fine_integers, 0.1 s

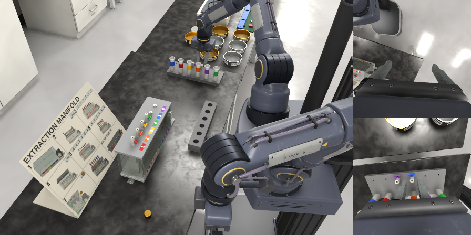R 313 -630 78, -1 1 -100, -96 28 1, 29. L 280 448 432, 0 0 -100, 0 100 0, 110. Base. Camera 334 807 1115, 5 -70 -71, -100 -8 0
31295,-63003,7821,18898,-25066,-163,2895,28044,44817,43217,2,-31401,-9,11000,0,0,0

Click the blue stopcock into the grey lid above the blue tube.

31343,-62929,7374,18895,-25057,-130,2895,28045,44806,43219,1,-31400,-13,11000,8,23,-4
